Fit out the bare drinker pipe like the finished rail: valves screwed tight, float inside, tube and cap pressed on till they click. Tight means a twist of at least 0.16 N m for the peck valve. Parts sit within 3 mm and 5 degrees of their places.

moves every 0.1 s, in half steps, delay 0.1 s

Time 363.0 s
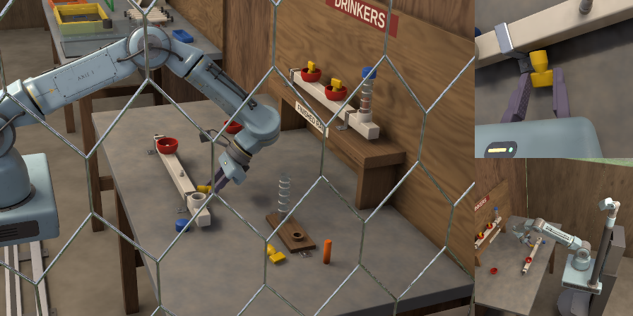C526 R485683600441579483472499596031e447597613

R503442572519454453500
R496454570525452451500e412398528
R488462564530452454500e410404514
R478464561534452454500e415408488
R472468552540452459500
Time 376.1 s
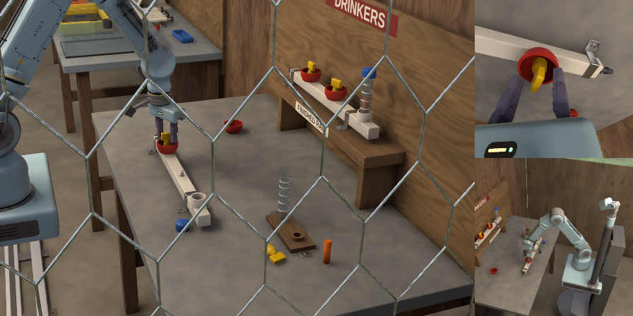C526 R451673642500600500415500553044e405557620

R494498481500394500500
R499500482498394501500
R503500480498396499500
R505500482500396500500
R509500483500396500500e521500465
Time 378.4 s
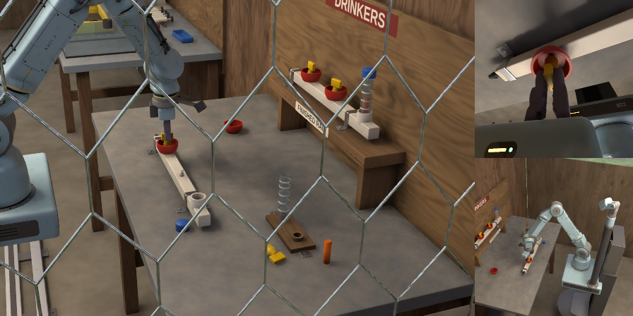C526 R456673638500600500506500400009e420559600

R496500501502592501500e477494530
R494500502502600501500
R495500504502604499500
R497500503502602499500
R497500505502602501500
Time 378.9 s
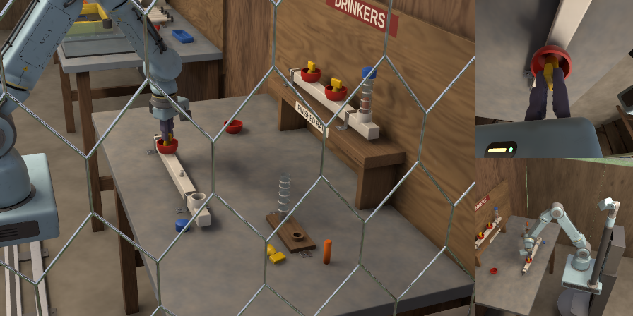C526 R455673639500600500425500434009e414557608

R497500505502602501500
R497502505502604499500
R500502506502602499500
R500502506502602499500
R501502504502600499500e480504537
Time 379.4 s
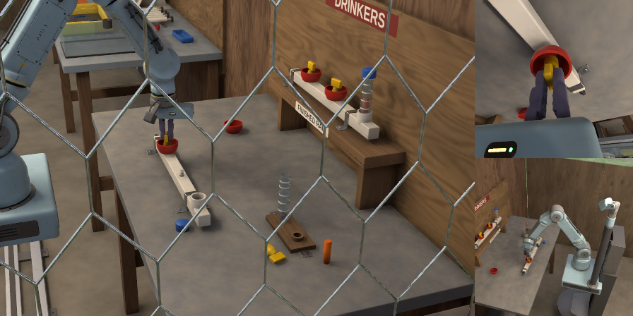C526 R454673640500600499403500525009e409557617

R501502504502604499500
R503502503502604499500
R505502503502602499500
R504502501500602500500
R506502500500604500500
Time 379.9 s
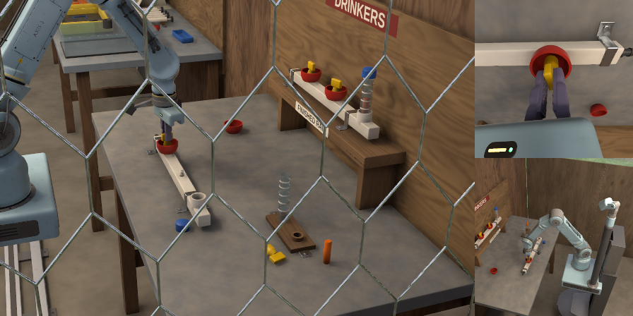C526 R455673641500600500467500595009e403559627

R506502498500602500500
R506504498500600500500
R505504496500604500500e481520543
R505504496500602500500
R505504494500602500500
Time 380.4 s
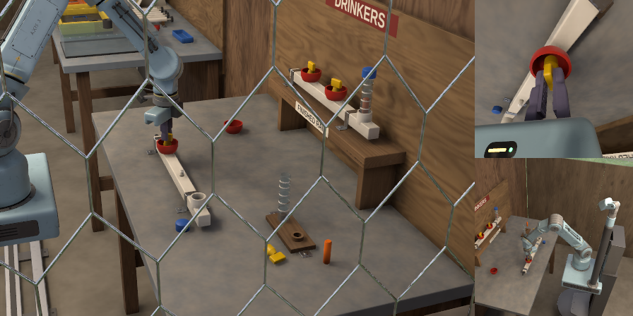C526 R456673641500600500560500580009e398564637

R505504494500604500500
R504504493500604500500
R502506493500604500500
R502506493501604502500e481538549
R500506492501604502500
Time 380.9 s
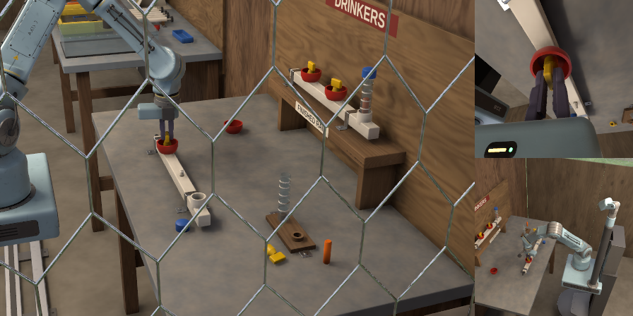C526 R457673640500600500600500493009e392572649

R500506492498602501500
R498506494498602501500
R498506494498602501500
R496506495498598501500
R497506497498578501500
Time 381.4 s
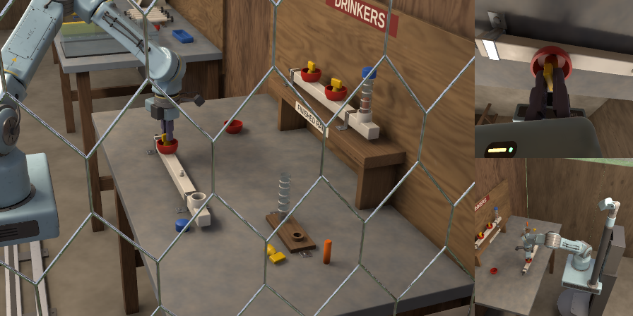C526 R457673639500600500542500409009e387583661

R499506496498554501500
R499506498498528501500
hold
hold
R499506498501500502511
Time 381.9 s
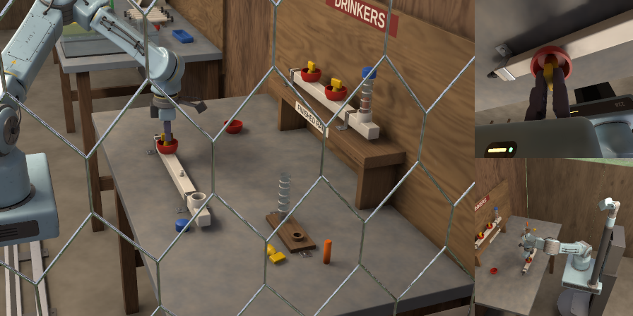C526 R457673639501600500517500402009e386587664

hold
hold
hold
R499502498500498500524
R502500491500490500500
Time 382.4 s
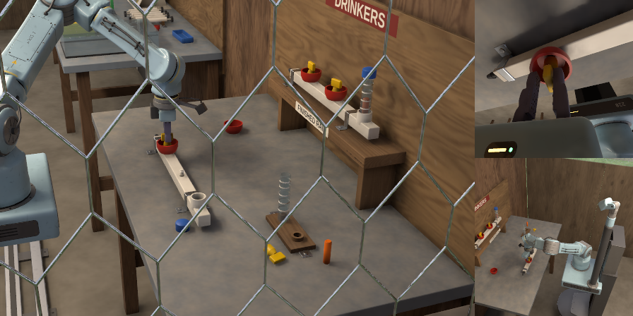C526 R457673639500600501517501402022e387587664

R506500484500476500500
R512502484500452500500
R516500489500430500500
R516498497500412500500
R515498508500400500500
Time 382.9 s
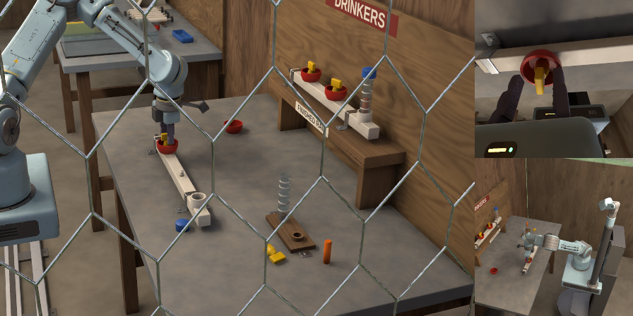C526 R459673636500600500565500424044e393580656

R513500515500394500500
R508500519500394500500
R504498520502394499500e514470464
R499498519502394499500
R497498518500394500500
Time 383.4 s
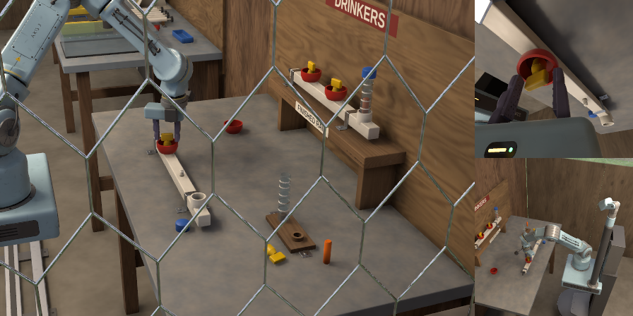C526 R461673641500600500599500516044e398570646

R493498519500396500500
R489500518500394500500
R485500513500396500500
R482500510500396500500
R481498508499394498500
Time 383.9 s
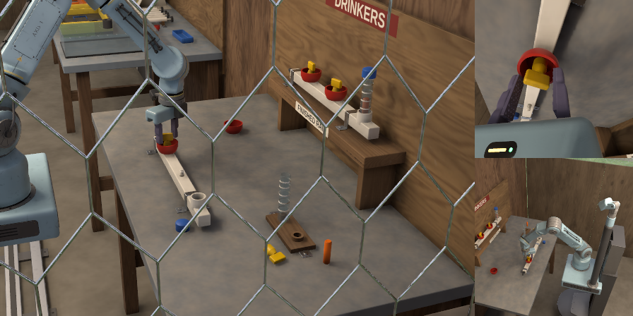C526 R458673644500600500549500587044e401564635

R480498504499392498500
R479500500500394500500
R482500495500396500500
R483500491500396500500e509486466
R484500488500394500500
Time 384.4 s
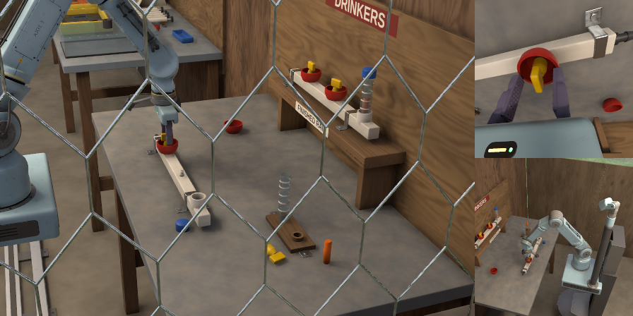C526 R453673644500600500452500587044e404558624

R485500486500394500500
R490498482499396498500
R494500481499396498500
R499500482498394499500
R503500480498394501500
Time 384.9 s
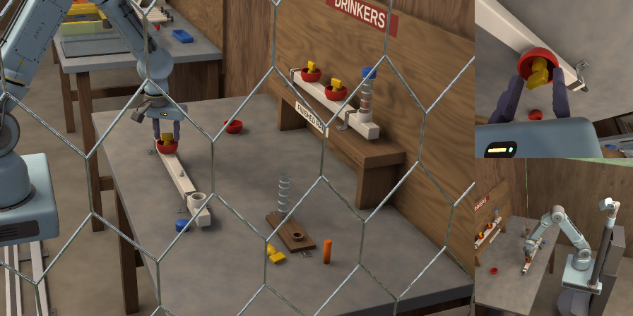C526 R450673640500600500400500504044e409556613

R507500481500396500500
R511500482500394500500
R512500486498394501500
R516500489498394501500
R518500490500394500500
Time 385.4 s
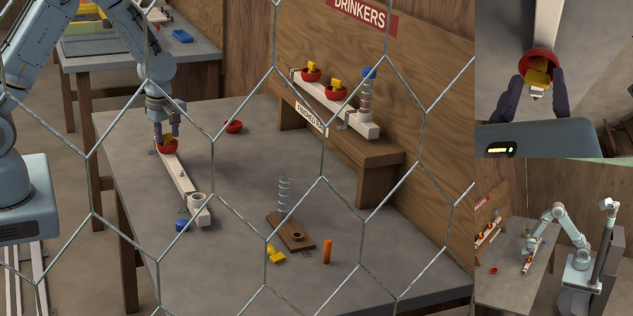C526 R452673635500600500443500418044e416557602

R520500496500398500486e525508472
R514500512500418500500
R507500525500440500480
R502500520500468500500
R501500510500490500484
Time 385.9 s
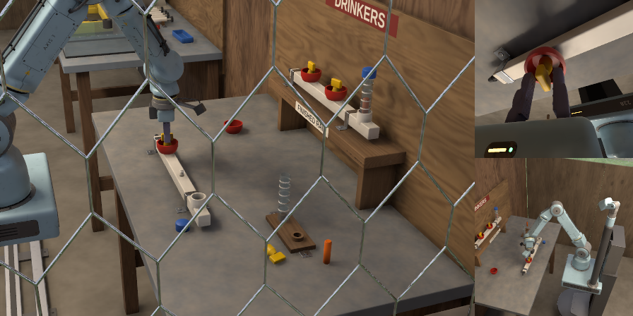C526 R456673638500600500518500402020e421559598

R499500504500500500500
hold
hold
hold
hold
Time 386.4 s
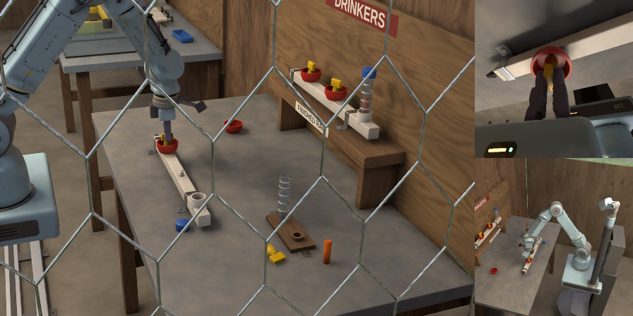C526 R456673639500600500518500402008e421559599

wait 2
R498500501500522500500
R498500501500548500500
R496500501500574500500
R496500501502592499500
R494500502502600499500
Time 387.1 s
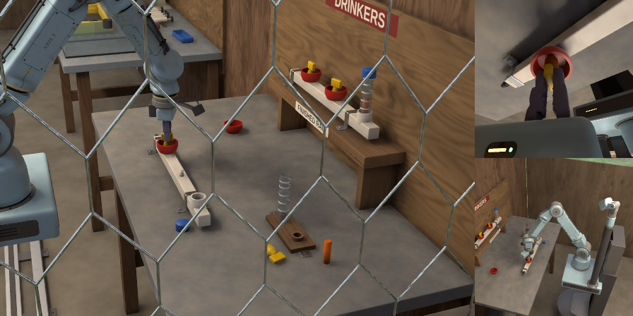C526 R456673638500600500475500403008e418558603

R495500504502604499500
R495500504502600499500
R497500505502602501500
R497500505502602501500e477500534
R498500507502602499500
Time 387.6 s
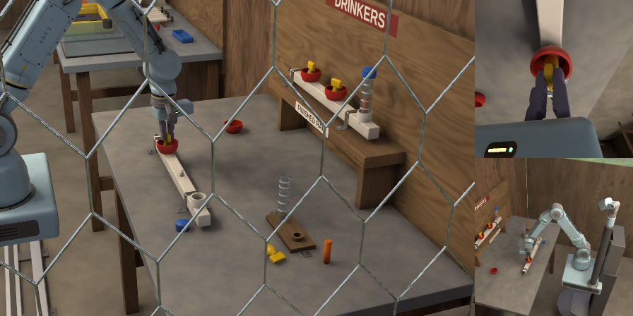C526 R455673639500600499406500467008e412557612

R500500506502602499500
R500502506502602499500
R502502506502604499500
R501502504502604499500
R503502503502602499500
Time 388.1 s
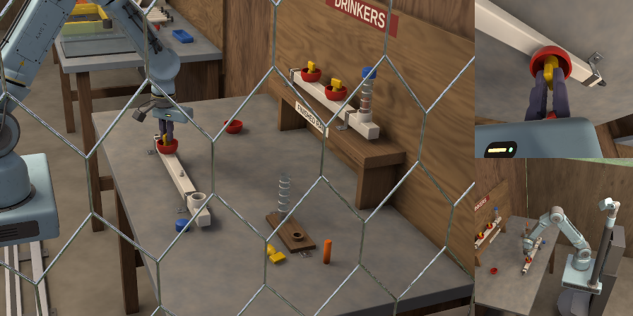C526 R454673640499600499421500561008e407558620

R505502503502600499500
R505502503500602500500
R506502500500604500500e479512542
R506502500500604500500
R506502498500602500500
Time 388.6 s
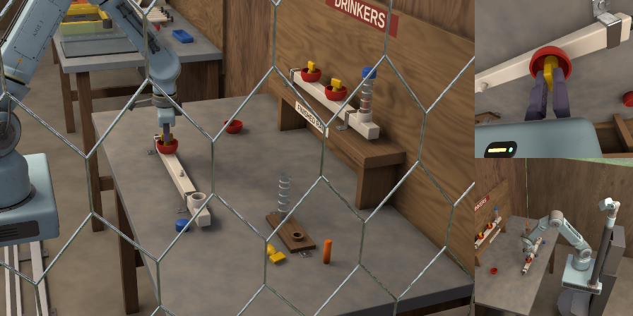C526 R455673641500600500505500600008e402561630

R505504496500604500500
R505504496500604500500
R505504494500604500500
R505504494500602500500
R504504493500602500500
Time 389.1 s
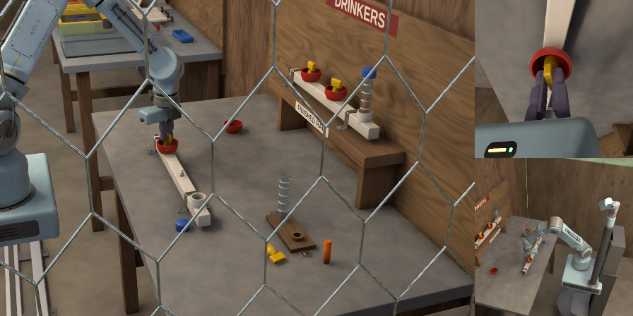C526 R457673641500600500587500550008e396566641

R502504493501602502500e481534549
R502506493499602502500
R500506492498602501500
R500506492498602501500
R498506492498604501500
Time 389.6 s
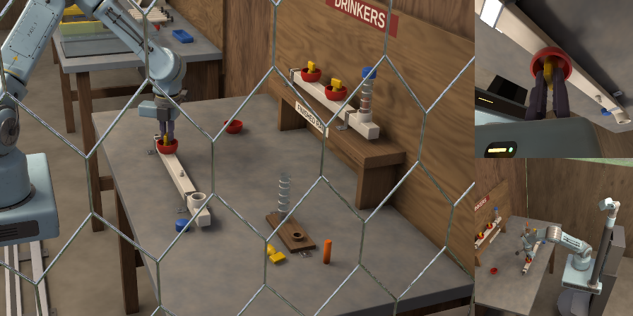C526 R457673640500600501585500448008e391575654

R498506494498604501500
R496506495498600501500
R497506497498586501500
R497506497499570502500
R498506499499552502500
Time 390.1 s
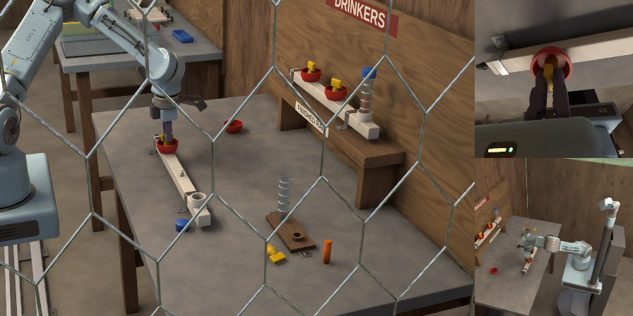C526 R457673639501600500523500403009e387586663

R498506499499538502500
R499506498500522500500
R499506498500510500500
hold
hold
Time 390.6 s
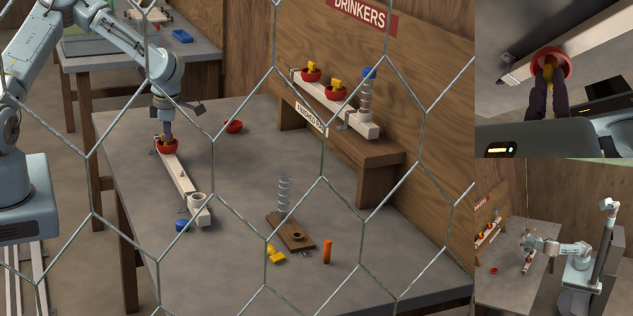C526 R456673639501600500502500400009e386589665

R500506500501504502513
hold
hold
hold
hold
hold
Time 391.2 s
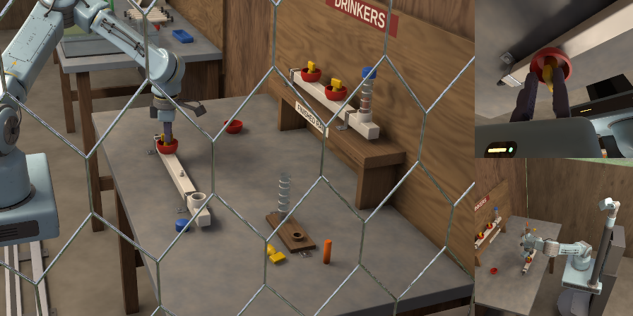C526 R457673639500600500500500400022e386589665

R499482496
R501460496500492500510
R513456517499456502500
R528468546499420504520
R534480559499404504500
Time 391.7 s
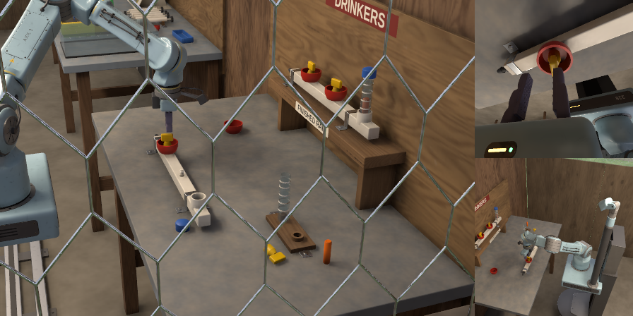C526 R460665643499600500531500405042e387582660

R535488563499398502510
R535498563499398502500
R537502562497398503513
R538504564496398501500
R538506564498398501509
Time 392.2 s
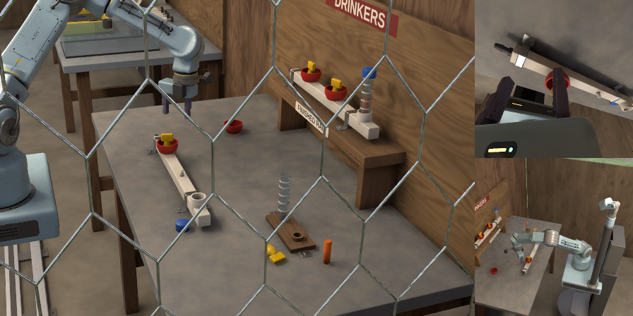C526 R470665662499600494598500482064e396579655

R536508564498398499500
R537508562496400499504
R535512563496400499500e534526500
R537514562497400497500
R536514566497398497500
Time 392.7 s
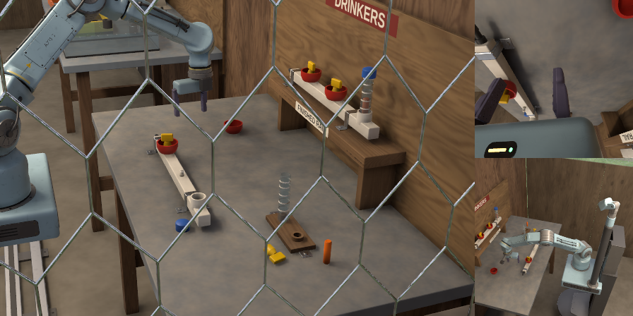C526 R479668678506600493577500564072e406585653

R538514566499398496500
R539518568499400496500
R541522574499402496500
R543530575501410496500
R539534568501426496500
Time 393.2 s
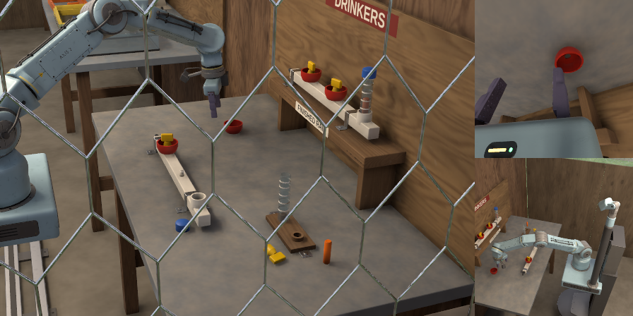C526 R490674697512599500494500600072e419598653

R528528552501448496500
R518522534501472498500
R510510518502486499500
R504506507
R501502502500500500500
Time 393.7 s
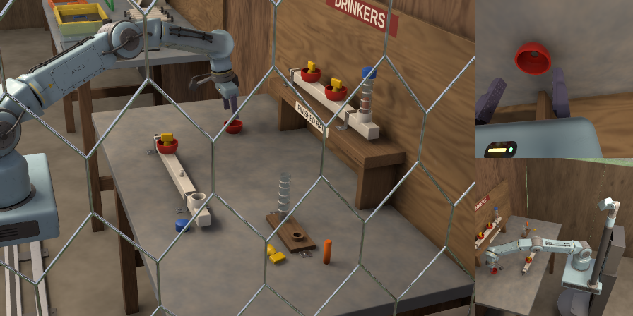C526 R495678706513599505466500594072e426610653

hold
hold
hold
R502514499
R503530497
R505540496
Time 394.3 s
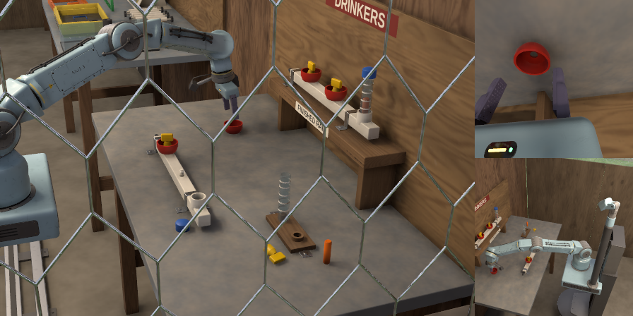C526 R495681706513599504467500594072e426612653

R507538496
R508534498
R506524498
R501514498
R501508496
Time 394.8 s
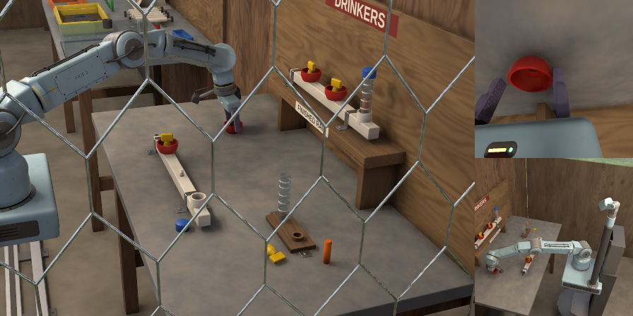C526 R497689705513599505467500594072e428616654

hold
hold
R500500500500500500482
hold
hold
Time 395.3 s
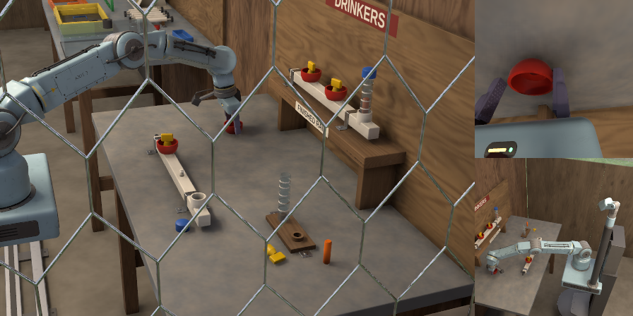C526 R497690704513599505467500594064e428616654

hold
hold
hold
R496484487500500500496
R491468469
R482464447500502500500
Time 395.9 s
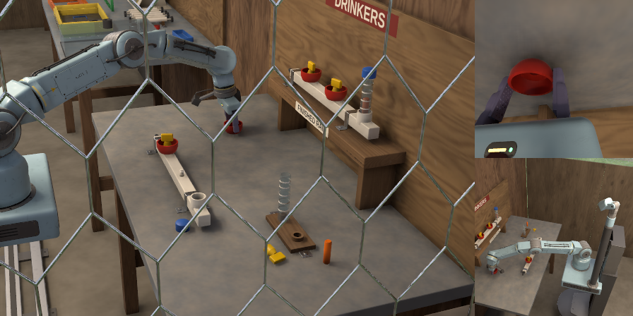C526 R496688702513599505467500594057e427610652

R476472426
R472474412500504500500
R469474401e472408462
R465474389498504501500
R464474386499504502500
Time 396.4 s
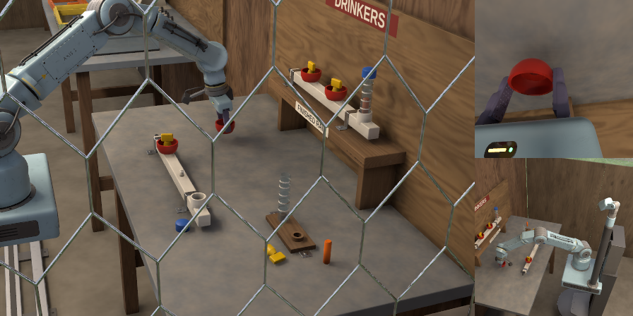C526 R489680680514599505470500595057e419584642

R465476383499506502500
R466478385
R465480387498504501500
R466480385500504500500
R466482387500504500500
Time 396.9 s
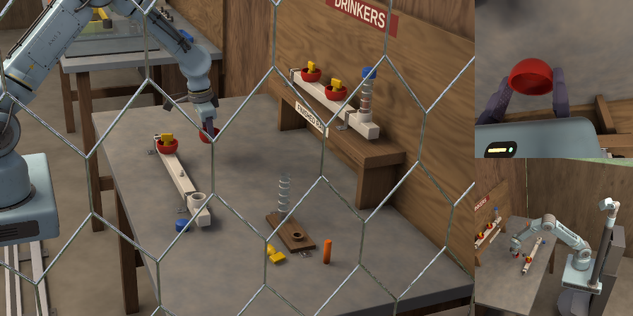C526 R480673648514599504474500597057e415565624

R466484387498504501500
R467486389498504501500
R470490400
R476494419500502500500
R483498442
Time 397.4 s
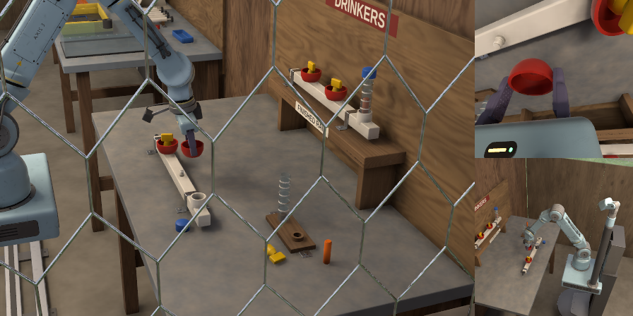C526 R471669618514599503477500597057e411555608

R490498465
R495500485
R498500494
hold
hold
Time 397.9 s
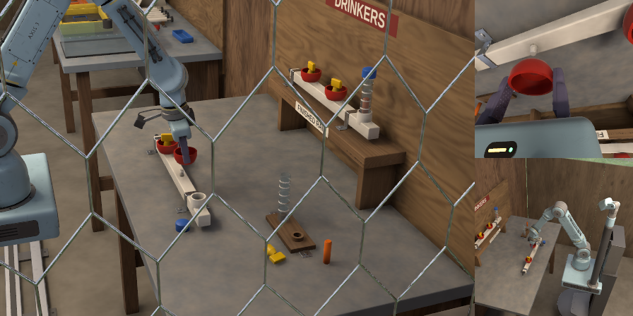C526 R469669612514599503478500597057e410554605

R493508498
R486518496
R486528496
R491532498
R496530499
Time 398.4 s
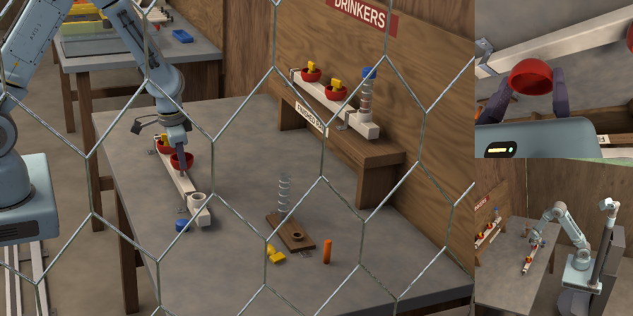C526 R466675611514599503478500597057e413556605

R500522500
R500516500
R501512502
hold
hold
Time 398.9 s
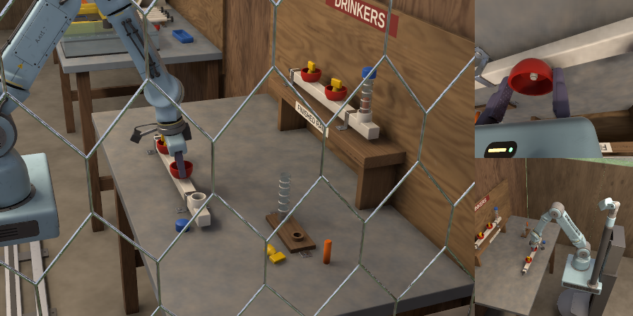C526 R466679611514599503478500597057e416558605

hold
R499500498500500500510
hold
R500500500
hold
hold
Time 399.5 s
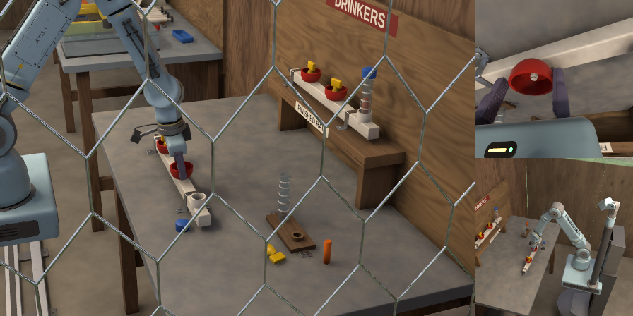C526 R466679611514599503478500597067e416558605

hold
R499478502
R504456499501504502500
R526454469499518504497
R555466434498532509495
R571482414499538511500
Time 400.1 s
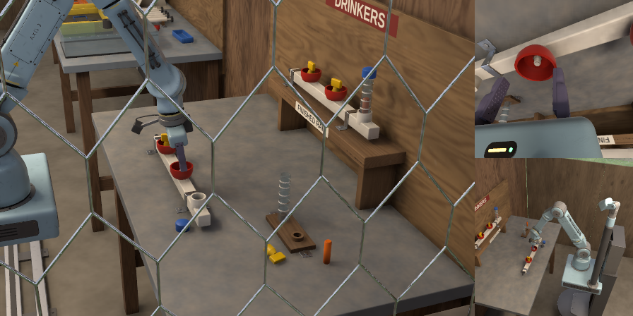C526 R470671606512599502487500599062e414556603

R575492407500542513497
R573502408501542512500e562542484
R573508409501542510500e565548481
R574510411501542510500
R573512409503542512497
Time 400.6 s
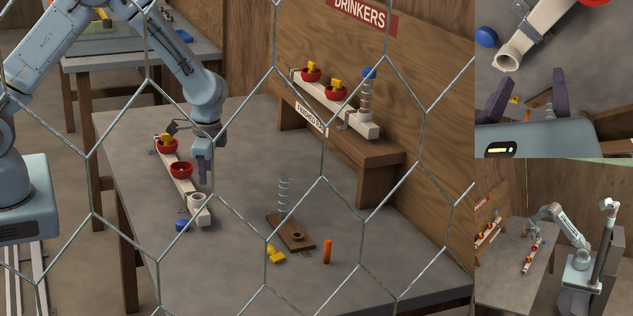C526 R490670581501600500526500596059e431567597

R571514410505540511500
R573516409505542509500
R574518413504542507500
R572520414506538507500
R566522420506534507500
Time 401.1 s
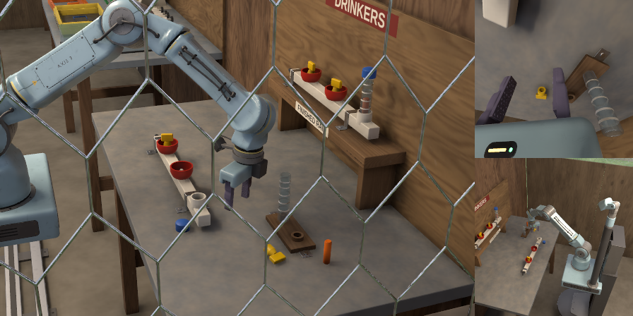C526 R512675555491599507564500577056e449588582

R561522425506530505500
R555522438505522503500
R545522447502518501500
R540522453502514501500
R534518461502510501500
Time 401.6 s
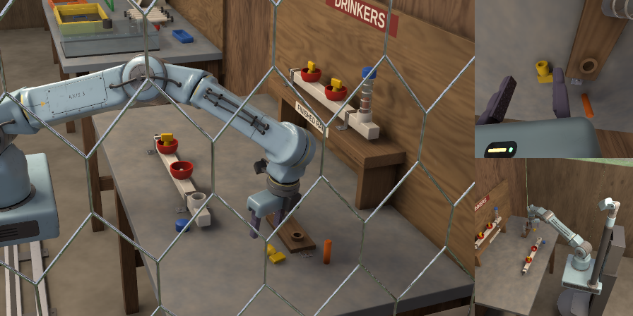C526 R525681539489599512578501563056e458613564

R528516469502508499500
R518510482
R508504491500502500500
hold
hold
